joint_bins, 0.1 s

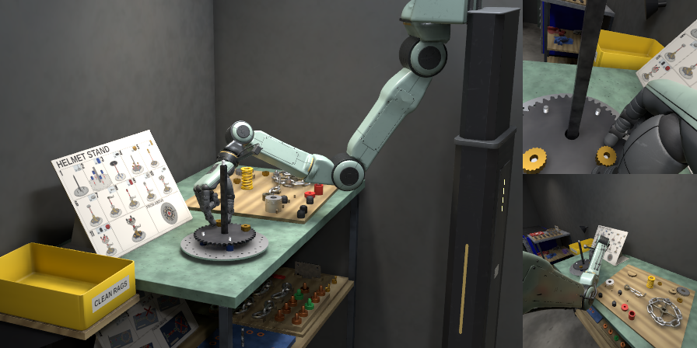R joints -36 27 90 32 -88 -14, 486 476 65, -29 18 -94, 44 90 3, 15, tips 19 32 148, 21 79 150, 8 54 76, -14 52 68. Torso joints 627. Camera -607 2163 763, 47 -84 -27, -87 -49 0

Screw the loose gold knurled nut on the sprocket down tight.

130 140 107 139 118 101 34 128 128 128 128 128 128 128 128 128 128 128 128 128
